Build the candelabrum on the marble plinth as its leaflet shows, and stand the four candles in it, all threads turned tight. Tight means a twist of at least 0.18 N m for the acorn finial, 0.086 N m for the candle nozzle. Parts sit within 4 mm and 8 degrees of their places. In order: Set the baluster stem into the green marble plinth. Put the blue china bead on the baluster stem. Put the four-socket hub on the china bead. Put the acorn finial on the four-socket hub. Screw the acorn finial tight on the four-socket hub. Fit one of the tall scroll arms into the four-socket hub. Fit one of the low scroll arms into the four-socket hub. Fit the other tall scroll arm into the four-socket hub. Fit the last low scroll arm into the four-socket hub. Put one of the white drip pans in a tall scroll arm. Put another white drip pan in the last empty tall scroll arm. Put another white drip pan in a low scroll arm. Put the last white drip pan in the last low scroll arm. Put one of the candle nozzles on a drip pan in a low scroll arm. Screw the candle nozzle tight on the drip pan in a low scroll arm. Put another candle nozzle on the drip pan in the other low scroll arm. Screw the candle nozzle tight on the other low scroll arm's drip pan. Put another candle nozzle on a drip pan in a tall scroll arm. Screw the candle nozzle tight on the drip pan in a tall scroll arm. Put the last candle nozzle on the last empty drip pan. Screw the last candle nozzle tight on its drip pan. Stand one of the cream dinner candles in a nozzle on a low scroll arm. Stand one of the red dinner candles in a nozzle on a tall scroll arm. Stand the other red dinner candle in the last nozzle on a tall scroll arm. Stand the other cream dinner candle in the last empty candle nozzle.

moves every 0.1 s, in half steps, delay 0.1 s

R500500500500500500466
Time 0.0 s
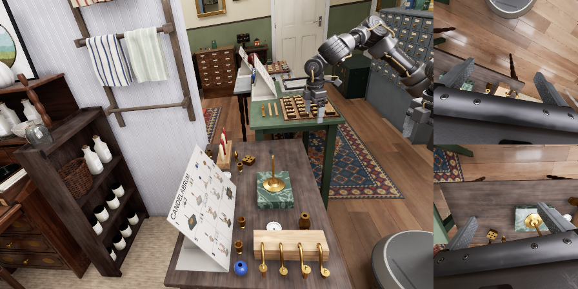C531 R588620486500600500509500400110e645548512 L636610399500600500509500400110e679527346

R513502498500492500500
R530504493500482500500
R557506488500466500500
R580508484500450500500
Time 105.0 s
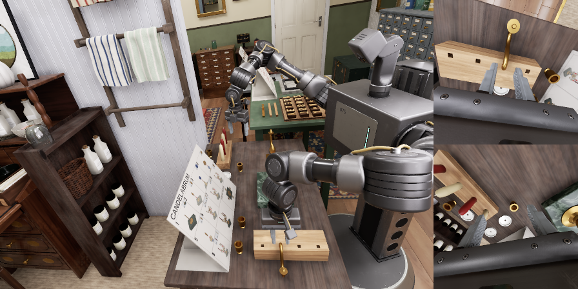C531 R506646517500600500586500448076e547561561 L527669373500600500401500511031e573580337

L502532498
L500538498
L500536500
L500530500500498500469
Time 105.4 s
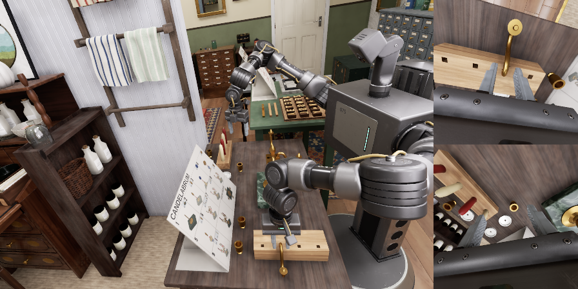C531 R506646517500600500586500449076e547561561 L528676372500600500401500511031e572583336

L500518500
hold
hold
hold
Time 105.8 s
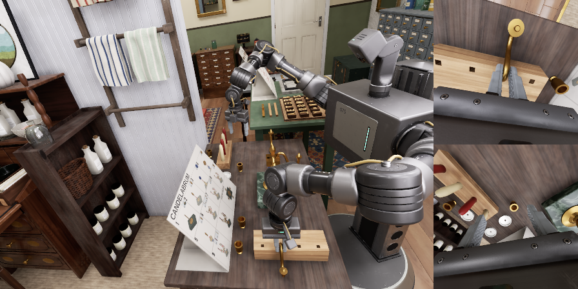C531 R506646517500600500586500448076e547561561 L528679372500600500401500510011e571586336

hold
L502496500
L502480500
L500462500e510470502
L500446502500502500500
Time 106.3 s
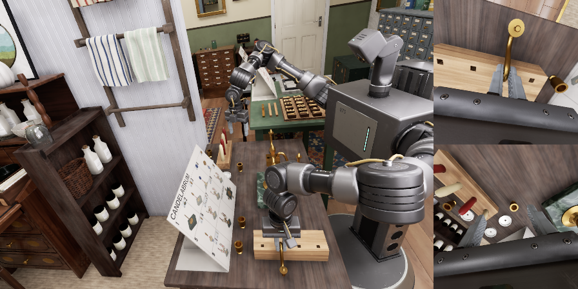C531 R506646517500600500586500448076e547561561 L528677372500600500401500510011e571586336

L499440506500504500500
L494438519500510500500
L489442539500520500500
L479446569500538498500
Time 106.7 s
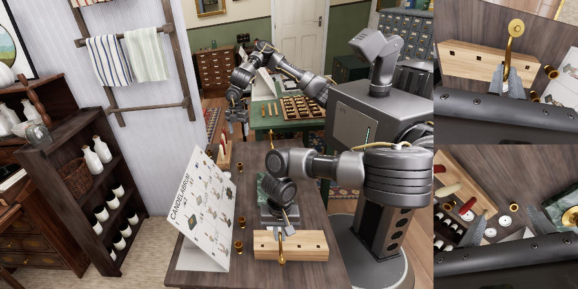C531 R506646517500600500586500448076e547561561 L527665375500600500401500515011e573578337

L470450596500552498500
L466450616500562498500e462458605
L467450622500566500500e467456612
L475448622500566500500e475458613
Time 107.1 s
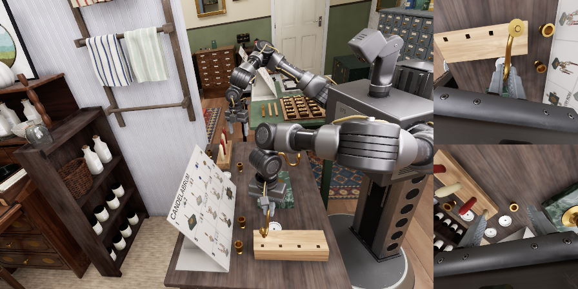C531 R506646517500600500586500448076e547561561 L522656391501600500410501544011e567571353

L483448623502566498500e483462613
L495448623502568498500
L504446623502568498500
L516446623500568498500
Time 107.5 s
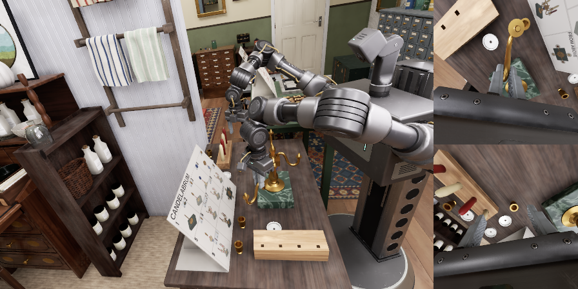C531 R506646517500600500586500449076e547561561 L518645419502600500445501584011e563563375

L524448622502566498500
L531450620502564498500
L532452612502562498500
L529466595502552498500
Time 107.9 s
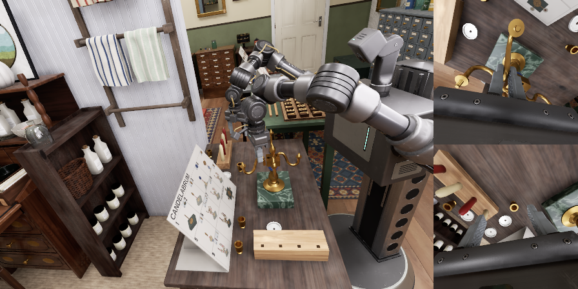C531 R506646517500600500586500448076e547561561 L523634443504600499488501599011e566556397

L523484575502542498500
L512508543502524500500
L505524517
L500524502
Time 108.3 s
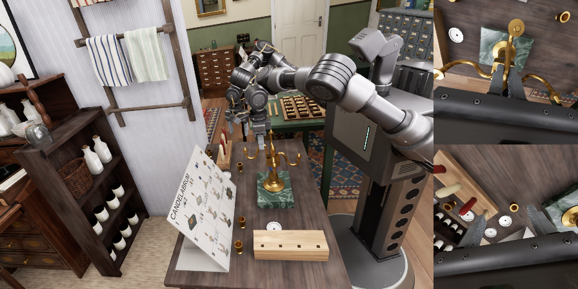C531 R506646517500600500586500448076e547561561 L527633456504600499513500599011e570554410

L500510498
L500500498500500500500
L502498500
hold
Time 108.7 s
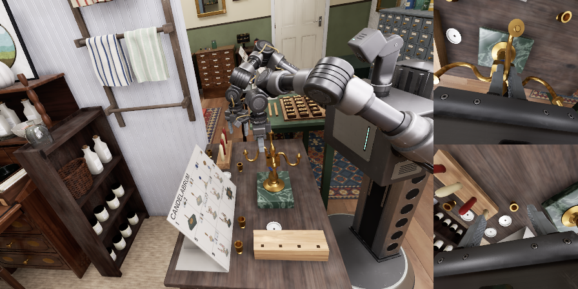C531 R506646517500600500586500449076e547561561 L527635456504600499513500599011e568555409

L502500498
L506502499
L508506499
L510506500
